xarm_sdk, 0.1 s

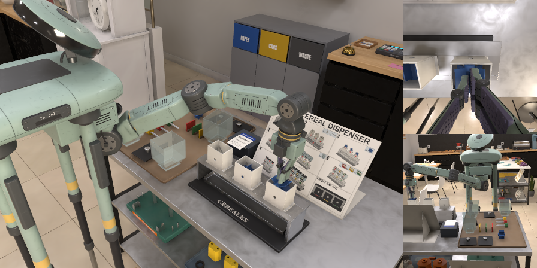R 496 -571 221, 1 0 -100, -3 -100 0, 2. Base. Camera -250 -961 892, 59 59 -54, 71 -71 0
arm.set_servo_cartesian([495.7, -571.0, 220.9, -179.9, -0.3, -1.8])
arm.set_gripper_position(11)
base.move(0.0, 0.0, 0.0)

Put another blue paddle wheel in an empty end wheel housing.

arm.set_servo_cartesian([496.4, -570.8, 202.1, -179.9, -0.3, -1.7])
arm.set_gripper_position(0)
base.move(-0.1, 0.1, 0.0)
